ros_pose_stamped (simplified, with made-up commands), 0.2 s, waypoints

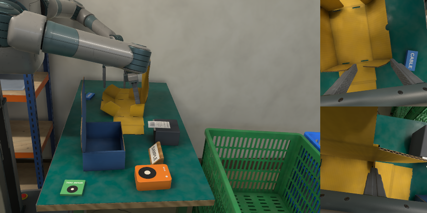R 549 159 96, 22 -2 -98, -7 -100 0, 0. L 441 396 86, -1 -14 -99, -100 7 0, 104. Base. Camera 359 -1138 695, 21 88 -43, 98 -19 9
right_pose: {position: {x: 0.5489, y: 0.1590, z: 0.0957}, orientation: {x: 0.993, y: -0.033, z: 0.110, w: 0.005}}
right_gripper: {position: 0.0000}
left_pose: {position: {x: 0.4412, y: 0.3958, z: 0.0862}, orientation: {x: 0.681, y: -0.729, z: 0.048, w: 0.050}}
left_gripper: {position: 0.1036}
base: {forward: 0.0000, left: 0.0000, turn_left: 0.000}

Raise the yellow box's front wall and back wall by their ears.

right_pose: {position: {x: 0.5507, y: 0.1581, z: 0.0910}, orientation: {x: 0.993, y: -0.034, z: 0.111, w: 0.006}}
left_pose: {position: {x: 0.4602, y: 0.3953, z: 0.0929}, orientation: {x: 0.681, y: -0.729, z: 0.047, w: 0.053}}
